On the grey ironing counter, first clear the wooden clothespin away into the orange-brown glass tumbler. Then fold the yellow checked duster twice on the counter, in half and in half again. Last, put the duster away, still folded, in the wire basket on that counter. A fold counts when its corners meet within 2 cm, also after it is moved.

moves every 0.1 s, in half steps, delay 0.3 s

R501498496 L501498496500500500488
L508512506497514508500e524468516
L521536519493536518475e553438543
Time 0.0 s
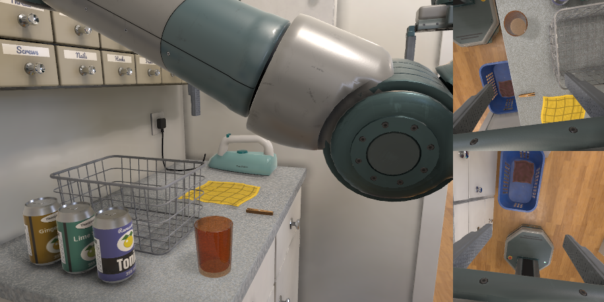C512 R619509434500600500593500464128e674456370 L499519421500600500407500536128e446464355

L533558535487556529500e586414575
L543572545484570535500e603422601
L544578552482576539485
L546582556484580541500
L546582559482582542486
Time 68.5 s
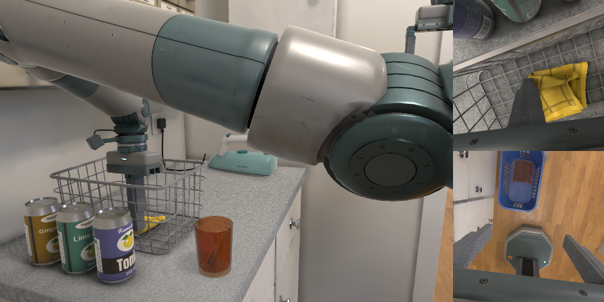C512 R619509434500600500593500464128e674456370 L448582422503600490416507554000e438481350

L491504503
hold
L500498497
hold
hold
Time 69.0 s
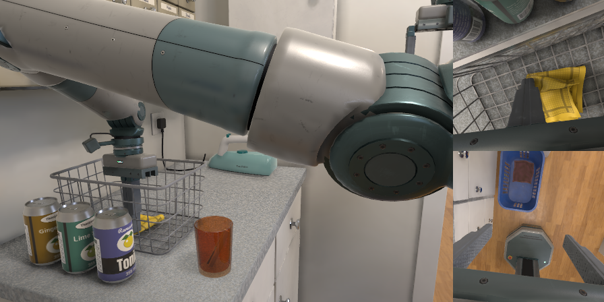C512 R619509434500600500593500464128e674456370 L446584423503600490416507554000e438482351

L500498497
L500500497
L500504497
L503504497
L503506497
L503504497
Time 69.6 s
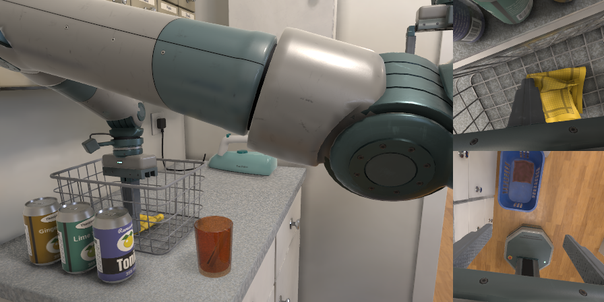C512 R619509434500600500593500464128e674456370 L446584423502600490416507554000e438482351

L501506496
L500504497
hold
L501502499
hold
hold
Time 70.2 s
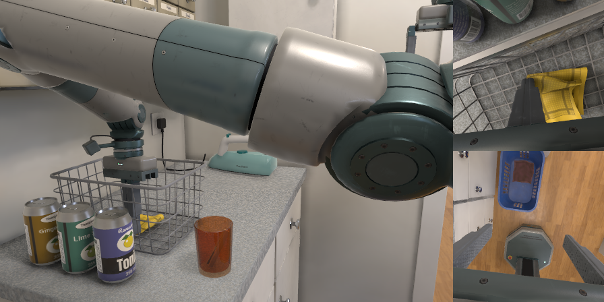C512 R619509434500600500593500464128e674456370 L446585423502600490416507554000e438483351

L501502496
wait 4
L503504497
hold
hold
L500484497
L500470500
L493456513503500506500
L487454527507500513500
L475462546512500521500
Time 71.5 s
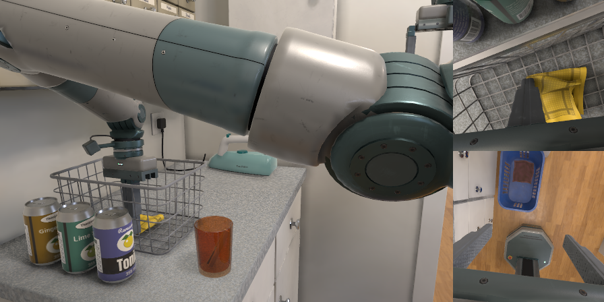C512 R619509434500600500593500464128e674456370 L446584423502600490416507554000e438482351

L468474562517500526500
L465484567517500526500
L466490560517500523500
L477492539511500517500
hold
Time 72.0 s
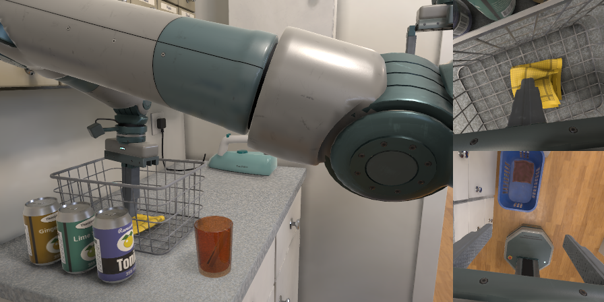C512 R619509434500600500593500464128e674456370 L441577431491600497416494554000e438481352

hold
L501496499
hold
hold
hold
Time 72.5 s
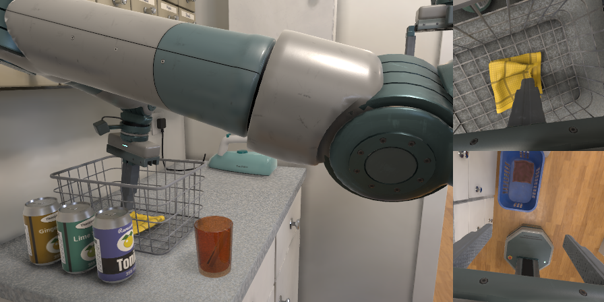C512 R619509434500600500593500464128e674456370 L437576438481598503417483554000e438483355

L492508500503500497500
L482518501503500494500
L475524497
L476522490501500496500
L480516483
L485512481
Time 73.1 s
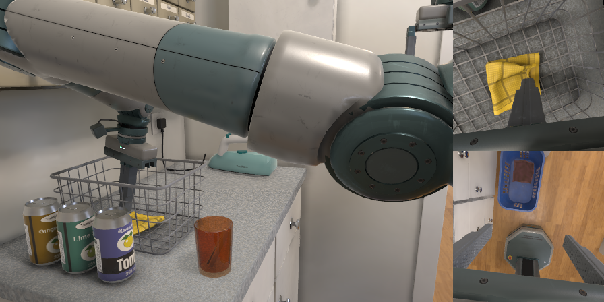C512 R619509434500600500593500464128e674456370 L436578438483599504417484554000e438484355

L488508479
L489508480
L489508480
L490508484
L493506487
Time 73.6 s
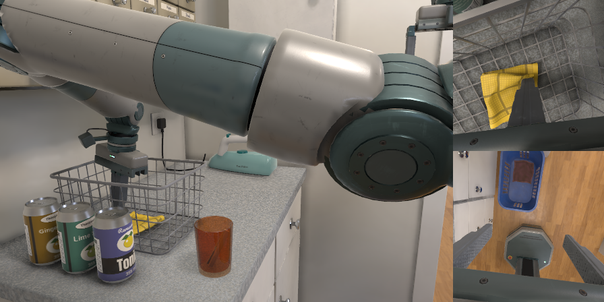C512 R619509434500600500593500464128e674456370 L431582435485599504417485553000e438483353

hold
hold
hold
hold
L500500497
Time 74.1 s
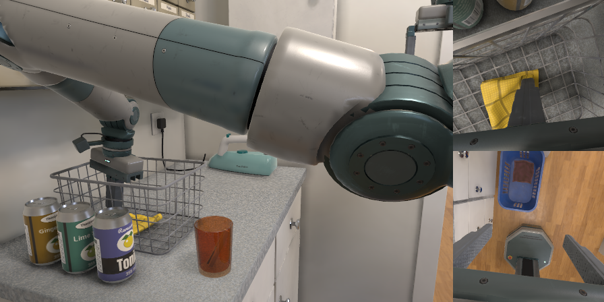C512 R619509434500600500593500464128e674456370 L430584433485599504417485553000e438482352

L500502497
L499504499
L499504499
L500504497
L500504497
L501504499
L500504497
hold
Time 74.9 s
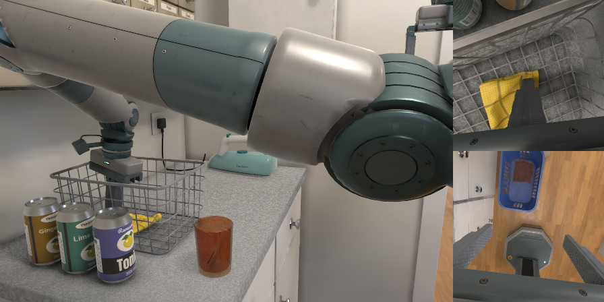C512 R619509434500600500593500464128e674456370 L429585433485599504417485553000e438483352

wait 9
L501502499
hold
hold
hold
L501504496
hold
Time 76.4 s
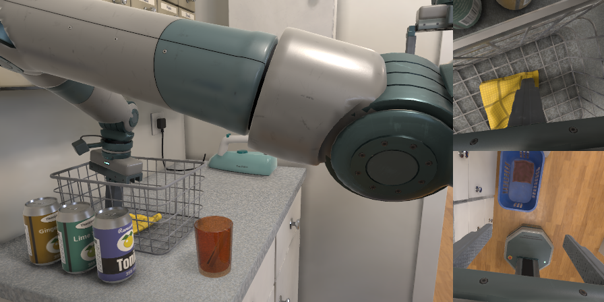C512 R619509434500600500593500464128e674456370 L429585433485599504417485553000e438483353

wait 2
L500484497
L501468499
L511454506500496500500
L522448515503490500500
L538456530504482499500
L547468543504476496500
L552480548506474494500
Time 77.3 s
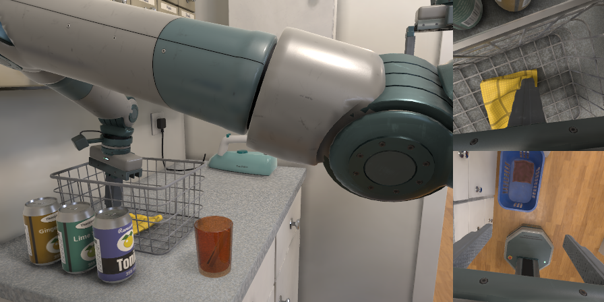C512 R619509434500600500593500464128e674456370 L430582434485599504417485553000e438482352

L547486543504476496500
L532488527503484497500
hold
L506494500501496499500
hold
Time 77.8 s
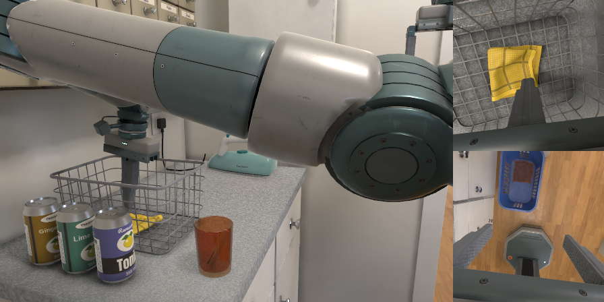C512 R619509434500600500593500464128e674456370 L438575442486599505409485539000e438486357

hold
hold
hold
hold
L503498500
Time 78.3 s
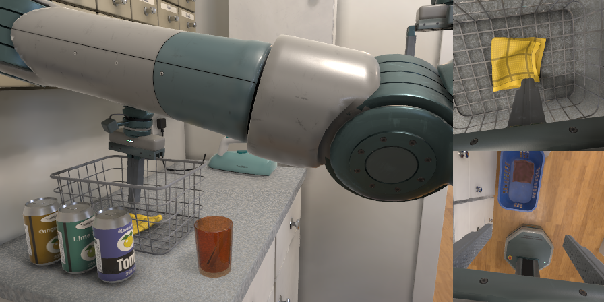C512 R619509434500600500593500464128e674456370 L440575444487599505407486535000e438487358

hold
hold
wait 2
L490510501
L479522507
L470532509500502497500
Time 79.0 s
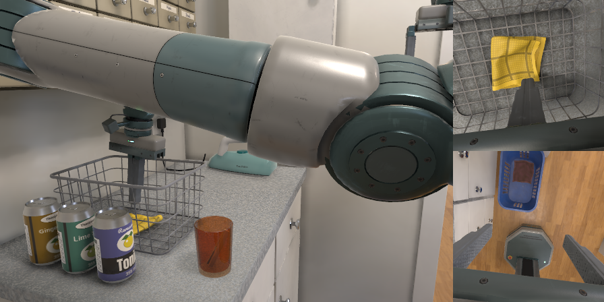C512 R619509434500600500593500464128e674456370 L441575444487599505407486535000e438488358

L472534511
L481530507
L494524506500500500500
L503514503
L510510504
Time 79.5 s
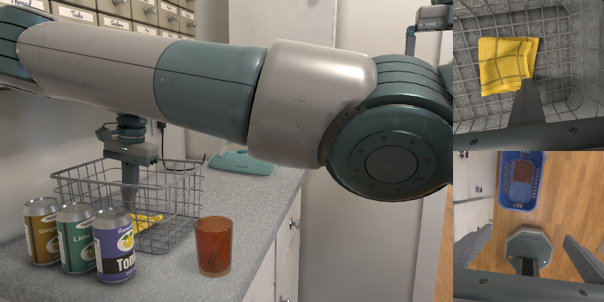C512 R619509434500600500593500464128e674456370 L436580446488599505407488536000e438491360

L510508504
L510506504
hold
L504500499
hold
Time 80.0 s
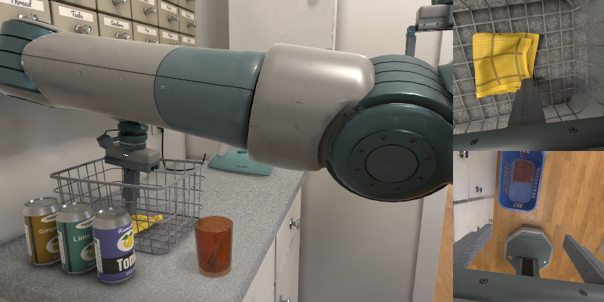C512 R619509434500600500593500464128e674456370 L437584448488599505407487536000e438495362

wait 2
L500500497
L500504497
L500506497
L500506497
L500506497
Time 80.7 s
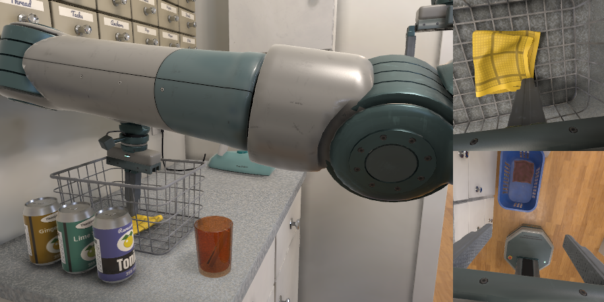C512 R619509434500600500593500464128e674456370 L437585448488599505407487536000e438496362

hold
L500504497
hold
hold
hold
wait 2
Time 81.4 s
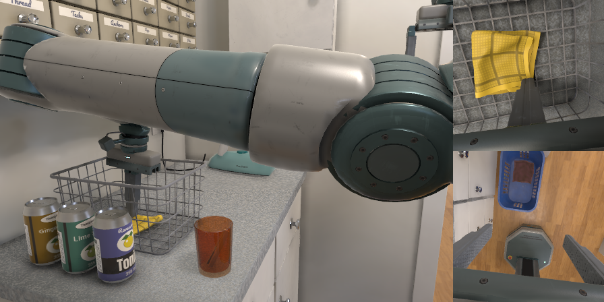C512 R619509434500600500593500464128e674456370 L437585448488599505407487536000e438496363

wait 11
L504482496
L510464493
L524446488
L541434479501500501500
L554430473501500504500
L561432469
L560440470501500504500
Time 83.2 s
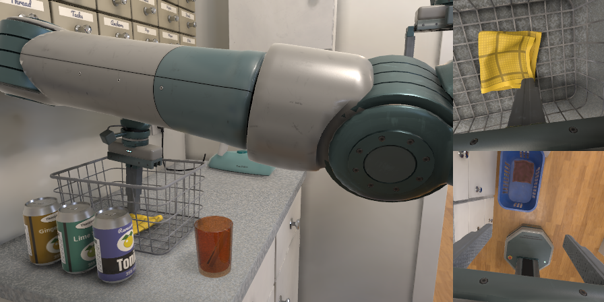C512 R619509434500600500593500464128e674456370 L439580448488599505407487536000e438494362

L554450473
L537468481
L520482489
hold
hold
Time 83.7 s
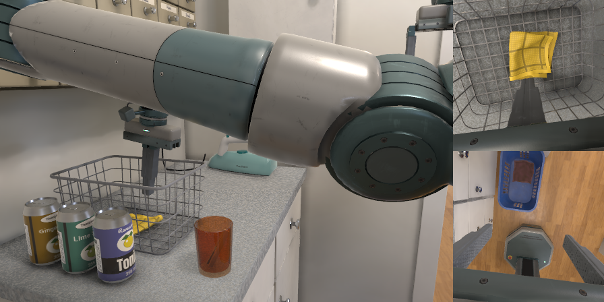C512 R619509434500600500593500464128e674456370 L451568442485599506408484535000e439485357

hold
L510470493500500500510
L520438489500500500522
L531402486
L541386482500500500524
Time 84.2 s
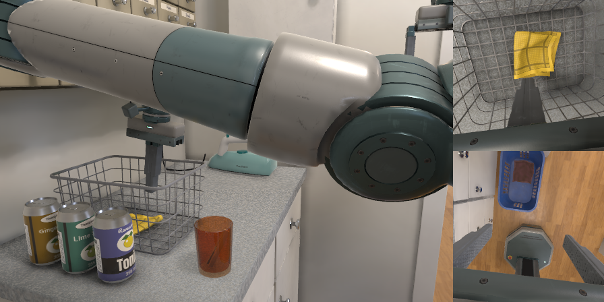C512 R619509434500600500593500464128e674456370 L452566442486599505408485535000e439484357

L557384484
L577392484500500500530e515470516
L598414489e521470530
L615434489500500500533e530458540
L625448491e539448546
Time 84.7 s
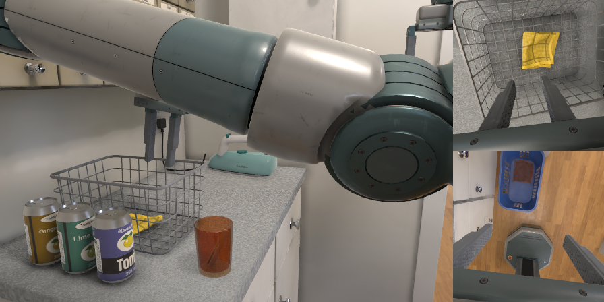C512 R619509434500600500593500464128e674456370 L460546439485599506408484535060e440479355

L626454492499500499523e549432545
L618460492e552432542
L599468493
L565478495
L533490496
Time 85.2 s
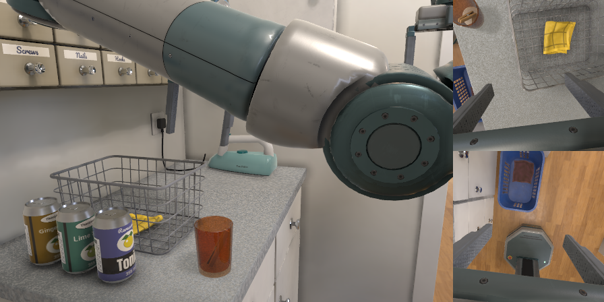C512 R619509434500600500593500464128e674456370 L484533438484599505408484535128e446469362

L511496497
hold
hold
hold
hold
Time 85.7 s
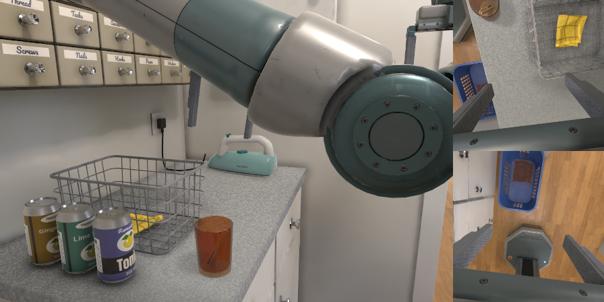C512 R619509434500600500593500464128e674456370 L494530437485599505408485535128e453461366

hold
L499496496
hold
hold
hold
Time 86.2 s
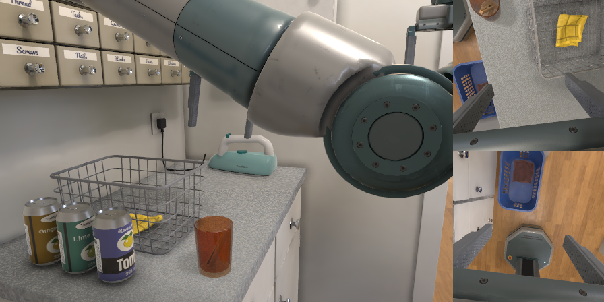C512 R619509434500600500593500464128e674456370 L495530437486599505408485535128e453461366

hold
hold
hold
hold
hold
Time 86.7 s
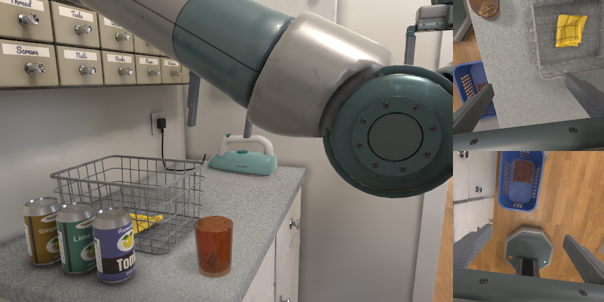C512 R619509434500600500593500464128e674456370 L494530437486599505408485535128e452461366

hold
hold
hold
hold
hold
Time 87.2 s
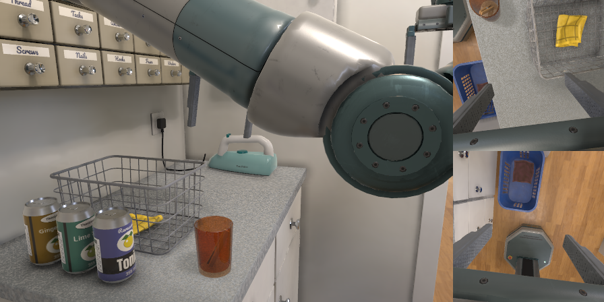C512 R619509434500600500593500464128e674456370 L494530437486599505408485535128e452461366

done
